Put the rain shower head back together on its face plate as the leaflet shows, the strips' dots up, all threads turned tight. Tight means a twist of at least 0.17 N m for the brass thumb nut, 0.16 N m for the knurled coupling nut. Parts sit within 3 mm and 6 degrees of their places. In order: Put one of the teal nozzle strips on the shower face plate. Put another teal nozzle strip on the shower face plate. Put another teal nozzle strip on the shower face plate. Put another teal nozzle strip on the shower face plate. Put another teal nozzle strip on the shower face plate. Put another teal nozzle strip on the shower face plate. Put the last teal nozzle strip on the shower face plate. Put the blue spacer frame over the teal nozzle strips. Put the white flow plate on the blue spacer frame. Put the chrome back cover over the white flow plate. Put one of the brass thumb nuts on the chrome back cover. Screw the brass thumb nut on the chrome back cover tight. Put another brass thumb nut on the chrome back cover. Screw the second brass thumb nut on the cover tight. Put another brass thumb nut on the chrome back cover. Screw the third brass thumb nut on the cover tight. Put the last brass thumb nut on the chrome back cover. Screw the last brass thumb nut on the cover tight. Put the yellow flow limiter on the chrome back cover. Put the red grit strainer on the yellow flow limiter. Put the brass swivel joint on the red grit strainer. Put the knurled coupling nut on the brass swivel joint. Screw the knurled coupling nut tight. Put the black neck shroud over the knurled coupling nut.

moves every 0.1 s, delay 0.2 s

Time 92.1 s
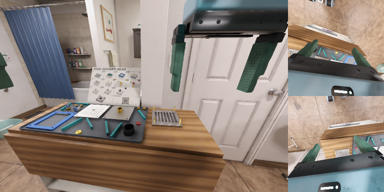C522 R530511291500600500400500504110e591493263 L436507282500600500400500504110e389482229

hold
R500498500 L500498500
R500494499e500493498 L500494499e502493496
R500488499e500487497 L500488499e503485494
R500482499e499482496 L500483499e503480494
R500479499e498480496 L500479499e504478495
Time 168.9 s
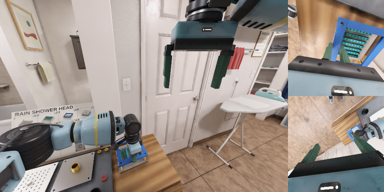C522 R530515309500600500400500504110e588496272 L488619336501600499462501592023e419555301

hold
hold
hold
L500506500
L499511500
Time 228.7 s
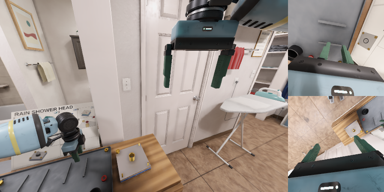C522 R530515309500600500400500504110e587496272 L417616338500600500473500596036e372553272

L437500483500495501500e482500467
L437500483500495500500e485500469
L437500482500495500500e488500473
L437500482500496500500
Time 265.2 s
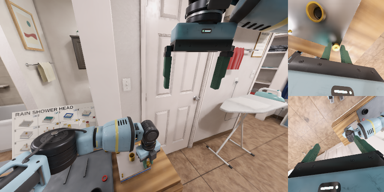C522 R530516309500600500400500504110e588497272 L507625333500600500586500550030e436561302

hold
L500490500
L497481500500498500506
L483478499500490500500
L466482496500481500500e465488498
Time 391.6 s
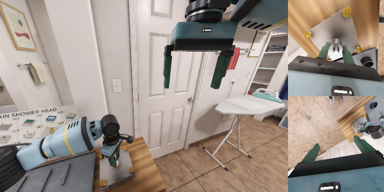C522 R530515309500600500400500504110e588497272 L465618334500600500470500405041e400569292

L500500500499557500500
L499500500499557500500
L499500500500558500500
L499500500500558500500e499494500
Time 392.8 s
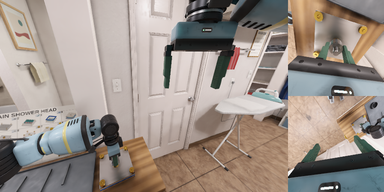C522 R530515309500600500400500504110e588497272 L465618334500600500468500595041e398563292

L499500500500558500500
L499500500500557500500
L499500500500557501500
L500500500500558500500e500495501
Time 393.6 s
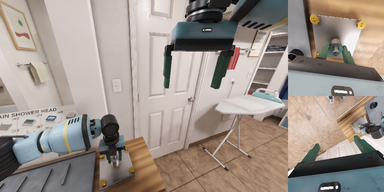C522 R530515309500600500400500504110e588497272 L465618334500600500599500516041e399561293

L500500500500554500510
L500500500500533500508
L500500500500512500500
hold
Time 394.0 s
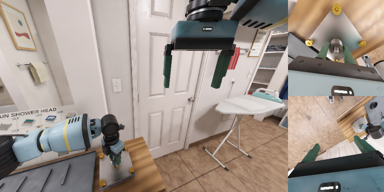C522 R530515309500600500400500504110e587496272 L465617334500600500577500436050e399559293

L500500500500496500500
L500500500500476500500
L500500500500455500500
L500500500500446500500e500500499
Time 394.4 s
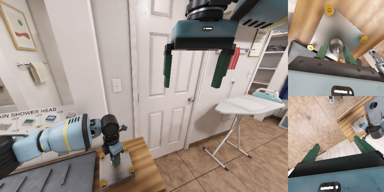C522 R530515309500600500400500504110e587496272 L465617333500600500571500430049e399559293

L500500500500445500500
L500500500500444500500
L500502499500444501500e500503500
L500500500500444501500
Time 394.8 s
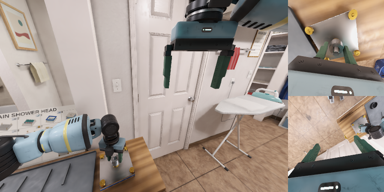C522 R530515309500600500400500504110e588496272 L465618334500600500599500486049e399560293

L500499500500444500500
L500500500500444500500e499501500
L500500500500445500500
L500500500500445500500
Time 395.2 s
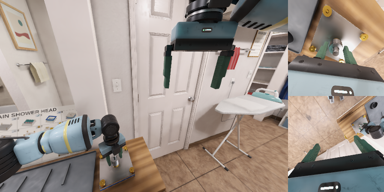C522 R530515309500600500400500504110e588496272 L465618334500600500576500565049e399562293

L500500500500444500500
L500500500500444500500e501502500
L500500500500444500500
L500500500500444500500
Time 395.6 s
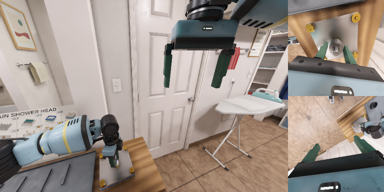C522 R530515309500600500400500504110e587496272 L465618333500600500493500600049e399563292

L500501500500445500500e501503500
L500500500500445500500
L500500500500444500500
L500500500500444500500e501503500
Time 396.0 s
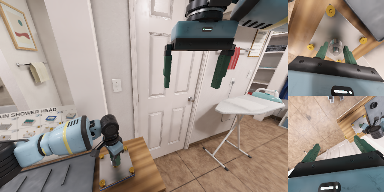C522 R530515309500600500400500504110e588496272 L465618334500600500421500561049e399564292

L500500500500444500500
L500500500500444500500
L500500500500444500500e501503500
L500500500500444500500
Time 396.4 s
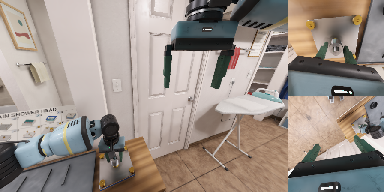C522 R530515309500600500400500504110e588496272 L465618334500600500402500482049e399566292

L500500500500448500500
L500500500500468500500
L500500500500489500500
hold
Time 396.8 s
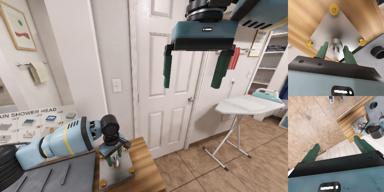C522 R530515309500600500400500504110e588496272 L465618334500600500439500421049e399568292

hold
L500500500500500500460
L500500500500500500460
L500500500500500500460
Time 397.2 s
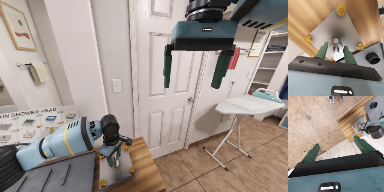C522 R530515309500600500400500504110e588496272 L465618334500600500455500411049e400569292

L500500500500500500490
L500500500500504500490
L500500500500523500490
L500500500500544500500e499493501
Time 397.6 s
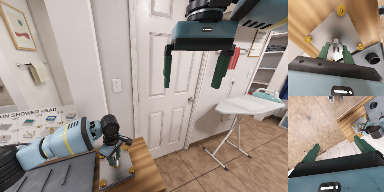C522 R530515309500600500400500504110e588496272 L465618334500600500455500411041e400569292

L500500500500554500500
L500500500500556500500
L500500500500556500500
L500500500500556500500e499494500
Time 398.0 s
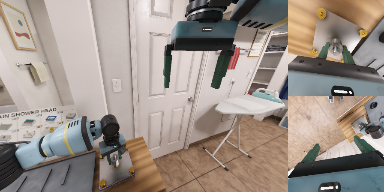C522 R530515309500600500400500504110e588496272 L465618334500600500410500456041e399567292

L500500500500556500500
L500500500500556500500
L500500500500556500500
L500500500500556500500e499495501
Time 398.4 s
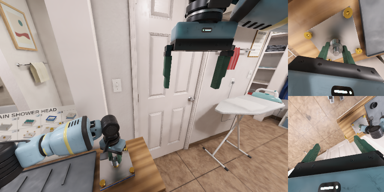C522 R530516309500600500400500504110e588497272 L465618334500600500408500538041e399565292

L500500500499556500500
L500500500499556500500
L500500500500556500500
L500500500500556500500e499495500
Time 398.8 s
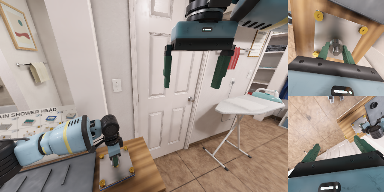C522 R530515309500600500400500504110e588496272 L465618334500600500467500594041e399563293

L500500500500556500500
L500500500500556500500
L500500500499556500500
L500500500500556500500e500495501
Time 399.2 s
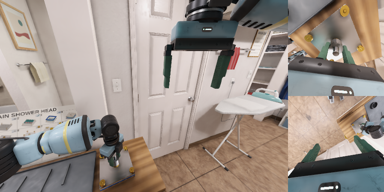C522 R530515309500600500400500504110e588496272 L465618334500600500548500588041e399562293

L500500500500556500500
L500500500500556500500
L500500500500556500500
L500500500500555500500e500497500
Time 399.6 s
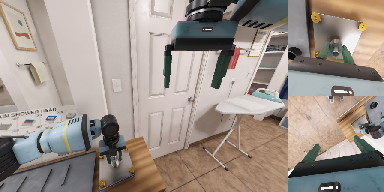C522 R530515309500600500400500504110e588496272 L465618333500600500597500522041e399561293

L500500500500556500500
L500500500500552500510
L500500500500533500508
hold
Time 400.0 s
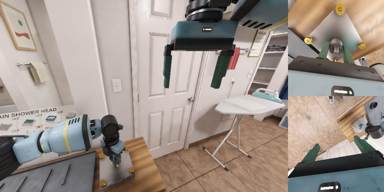C522 R530515309500600500400500504110e588496272 L465618334500600500582500443041e399560293

hold
L500500500500496500500
L500500500500477500500e500497500
L500500500500456500500
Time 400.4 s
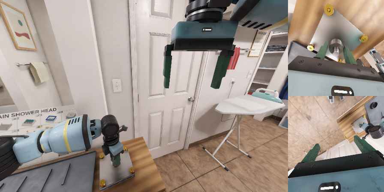C522 R530515309500600500400500504110e588496272 L465618334500600500570500429049e399560293

L500499500500446500500
L500501500500444500500
L500500501500444500500e500501500
L500500500500444500500
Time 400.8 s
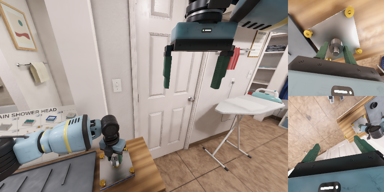C522 R530516309500600500400500504110e588497272 L465618334500600500599500485049e399561293

L500500500500444500500
L500500500500444500500e500502500
L500500500500444500500
L500500500500445500500
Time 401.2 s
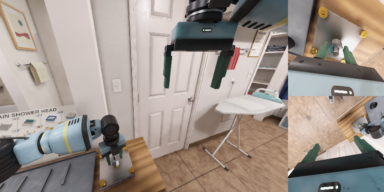C522 R530515309500600500400500504110e588497272 L465618334501600500577500564049e399562293

L499500499499445500500e501502500
L500500500500444500500
L500500500500444500500
L500501500500444500500e501503500
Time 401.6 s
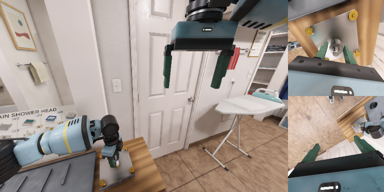C522 R530515309500600500400500504110e588497272 L465618334500600500504500600049e399563293

L500500500500444500500
L500499500500444500500
L500500500499445500500e501503501
L500500500500445500500
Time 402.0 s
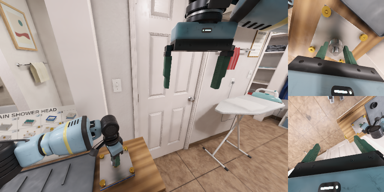C522 R530515309500600500400500504110e588497272 L465618334500600500435500576049e399564292

L500500500500444500500
L500500500500444500500e500502499
L500501500500444500500
L500500500500444500500
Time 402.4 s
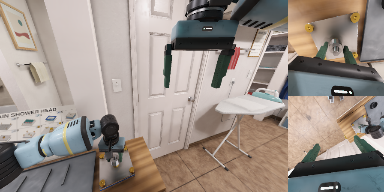C522 R530515309500600500400500504110e588496272 L465618334500600500400500493049e399566292

L500500500500445500500
L500500500500448500500e501503500
L500501500500467500500
L500500500
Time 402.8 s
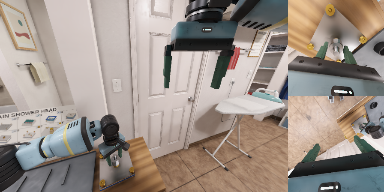C522 R530515309500600500400500504110e588496272 L465618334500600500438500421049e399568292

hold
hold
L500500500500500500460
L500500500500500500460
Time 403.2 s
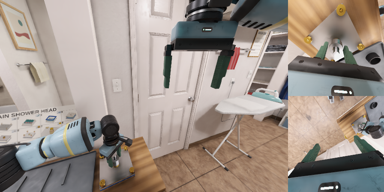C522 R530515309500600500400500504110e588496272 L465618334500600500454500411049e399568292

L500500500500500500460
L500500500500500500490
L500500500500504500490
L500500500500523500490
